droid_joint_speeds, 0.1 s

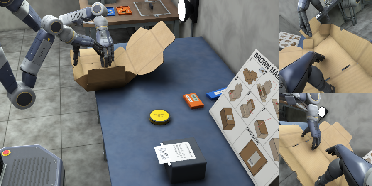R joints -10 24 -18 118 4 -95 6, 449 -15 941, 12 6 -99, 89 43 14, 96, tips 15 -12 123, 21 106 124, 4 107 125, -12 107 121, -28 103 103. L joints 30 43 -39 76 64 -95 -66, 512 138 849, 0 -3 -100, -11 99 -3, 96, tips 14 8 123, 21 -106 124, 4 -104 126, -13 -107 122, -29 -104 102. Torso joints 552. Base. Camera 506 -1357 1638, 11 83 -55, 99 -12 0

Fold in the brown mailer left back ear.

[-0.51, -0.35, -0.35, 0.02, -1.02, 0.21, 1.01, 0.00, 0.000, 0.000, 0.000, 0.000, 0.000, 0.000, 0.000, 0.000, 0.000, 0.000, 0.000, 0.000, 0.000, 0.000, 0.000, 0.58, -0.06, -0.03, 0.11, 0.21, -0.08, -0.03, 0.00, 0.006, 0.024, 0.001, 0.000, 0.000, 0.000, 0.001, -0.017, -0.006, 0.000, 0.000, 0.000, 0.000, 0.000, 0.000, 0.010, 0.000, 0.000, 0.00]
